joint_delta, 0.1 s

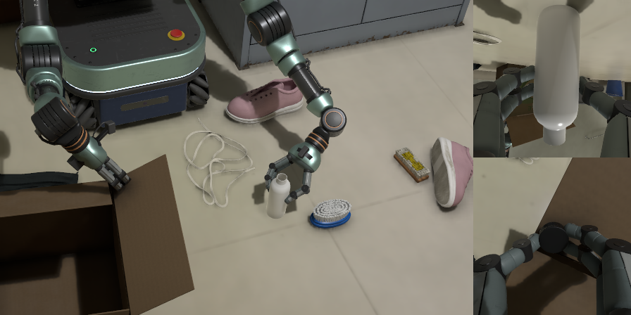R joints 51 8 64 38 -110 -14, 652 -194 297, 7 49 -87, 92 30 25, 23, tips 0 -20 144, 12 21 146, -12 19 146. L joints 37 18 28 81 -71 164, 636 241 80, 39 -78 -48, 89 45 -1, 43, tips 0 35 145, 12 -25 146, -12 -25 145. Torso joints 20. Camera 1808 -465 1641, -61 30 -73, 36 93 8

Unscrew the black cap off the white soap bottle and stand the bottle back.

R495500502500507499485t500531484i500473488m500475489 L501500498499500500485t500465488i500531486m500527490
